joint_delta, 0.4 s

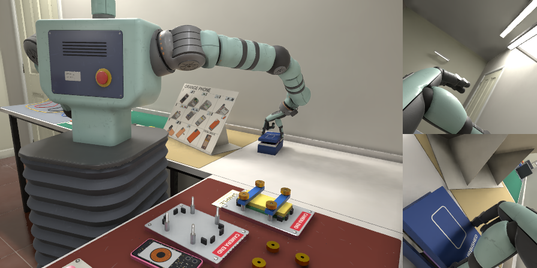R joints 69 68 -104 48 -38 74 42, 503 -467 61, 10 -4 -99, 18 98 -2, 49, tips 13 -2 105, 12 81 106, 5 38 53. L joints 35 18 -4 130 97 88 -106, 487 327 483, 97 21 11, 24 -87 -44, 81, tips 13 10 103, 18 -89 104, 3 -89 105. Torso joints 313. Base. Camera -729 -521 386, 92 28 -27, 29 -96 2

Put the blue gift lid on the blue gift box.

R492495497493498508496485t500515501i500490502m500500500 L500500500501500500499500 B500500500
